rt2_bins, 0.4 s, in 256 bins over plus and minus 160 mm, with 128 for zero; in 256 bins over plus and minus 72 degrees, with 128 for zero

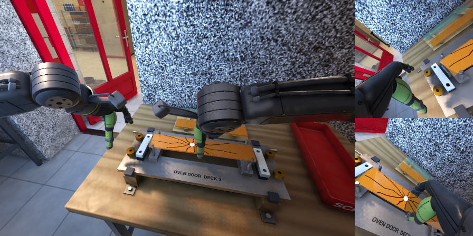R 408 4 114, 0 0 -100, 100 0 0, 51, tips 15 14 124, 24 79 126, 6 80 125, -10 42 56, -22 42 51. L 408 258 126, -1 0 -100, -100 1 1, 96, tips 15 13 123, 24 -105 124, 6 -107 125, -10 -40 66, -22 -39 59. Base. Camera 108 18 430, 79 15 -60, 18 -98 0

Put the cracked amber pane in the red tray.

0 128 125 156 128 128 129 159 128 128 128 128 128 128 128 128 128 128 128 128 128 128 128 128 128 128 128 128 128 0 128 128 128 128 128 128 128 128 128 128 128 128 128 128 128 128 128 128
